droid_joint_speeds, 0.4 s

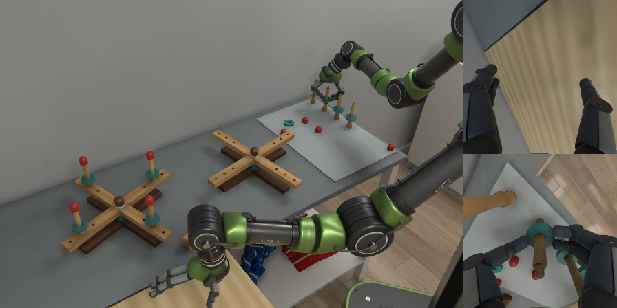R joints 55 26 70 36 -76 114, 465 -656 65, 1 -1 -100, -99 -14 -1, 31, tips 0 -23 128, 12 25 131, -12 25 131. L joints 23 34 68 0 -110 0, 673 471 136, 49 21 -85, -78 -33 -53, 126, tips 0 75 145, 12 -74 147, -12 -74 147. Torso joints 657. Base. Camera 398 1017 1033, 22 -76 -62, -96 -29 1

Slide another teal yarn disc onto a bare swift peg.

[0.00, 0.00, -0.01, 0.00, 0.01, -0.01, 0.87, 0.000, -0.011, 0.009, 0.000, 0.010, 0.004, 0.000, 0.010, 0.006, 0.00, 0.00, 0.00, 0.00, 0.00, 0.00, 0.00, 0.000, 0.000, 0.000, 0.000, 0.000, 0.000, 0.000, 0.000, 0.000, 0.000, 0.000, 0.000, 0.000]
